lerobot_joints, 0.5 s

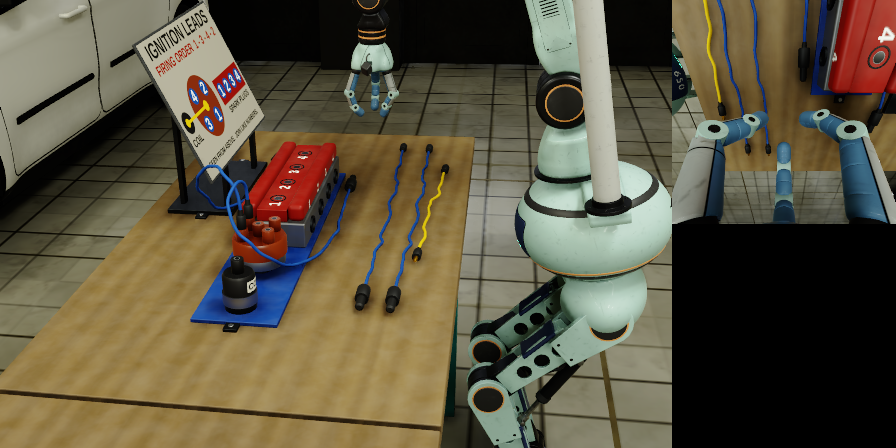R joints 4 -1 114 0 56 27, 374 -29 168, 1 -1 -100, 86 -51 1, 41, tips 0 -29 147, 25 14 147, -24 14 147. Torso joints 211. Base. Camera 130 1872 770, 16 -89 -42, -99 -16 -3
{"j1.pos": 3.9, "j2.pos": -0.6, "j3.pos": 113.6, "j4.pos": 0.0, "j5.pos": 56.4, "j6.pos": 26.8, "grip.pos": 29, "thumb_x.pos": 0.0, "thumb_y.pos": -29.0, "thumb_z.pos": 146.7, "index_x.pos": 24.8, "index_y.pos": 14.1, "index_z.pos": 146.6, "middle_x.pos": -24.3, "middle_y.pos": 13.9, "middle_z.pos": 146.8, "t1.pos": 210.5, "forward.pos": 0.0, "left.pos": 0.0, "turn_left.pos": 0.0}

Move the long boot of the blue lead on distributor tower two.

{"j1.pos": 4.5, "j2.pos": 2.6, "j3.pos": 113.3, "j4.pos": 3.0, "j5.pos": 55.6, "j6.pos": 51.2, "grip.pos": 30, "thumb_x.pos": 0.0, "thumb_y.pos": -29.0, "thumb_z.pos": 146.8, "index_x.pos": 25.2, "index_y.pos": 14.3, "index_z.pos": 146.7, "middle_x.pos": -24.7, "middle_y.pos": 14.0, "middle_z.pos": 146.9, "t1.pos": 210.5, "forward.pos": 0.0, "left.pos": 0.0, "turn_left.pos": 0.0}
